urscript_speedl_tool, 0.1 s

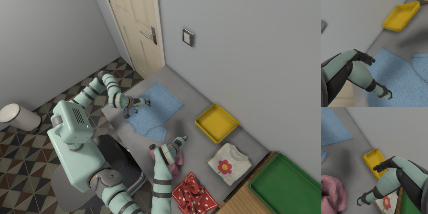R 7 780 190, 3 100 -2, 64 -1 76, 77, tips 13 -6 104, 18 82 106, 3 86 105. L -191 790 420, 0 100 0, -84 0 -54, 79, tips 13 7 104, 18 -85 105, 3 -86 105. Base. Camera 983, -10 88 47, 99 11 0

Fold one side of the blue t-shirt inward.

speedl(in_tool([0.116, 0.148, 0.027, -0.04, -0.05, -0.39]), a=5) # right
rq_move(22) # right
set_thumb([0.000, 0.029, 0.009]) # right
set_index([0.000, 0.000, 0.000]) # right
set_middle([0.000, 0.016, 0.000]) # right
speedl(in_tool([0.080, -0.003, 0.029, 0.01, 0.01, 0.33]), a=5) # left
rq_move(21) # left
set_thumb([0.000, -0.037, 0.010]) # left
set_index([0.000, 0.009, 0.009]) # left
set_middle([0.000, 0.000, 0.000]) # left
set_base([0.000, 0.000, 0.00])
